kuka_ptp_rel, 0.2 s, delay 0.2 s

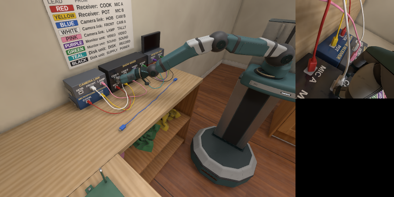R joints 50 73 50 -21 -79, 604 -687 106, 4 -96 -28, 100 3 2, 6, tips 16 31 123, 16 59 125, 7 45 62. Torso joints 650. Base. Camera 1040 -32 540, -58 -53 -62, -67 74 0

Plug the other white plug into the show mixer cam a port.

PTP_REL {A1 -0.07, A2 0.00, A3 -0.04, A4 0.04, A5 -0.01}
GRIP(0.0)
SET_thumb({thumb_x -0.7, thumb_y -3.0, thumb_z 2.1})
SET_index({index_x -0.8, index_y 3.5, index_z 2.8})
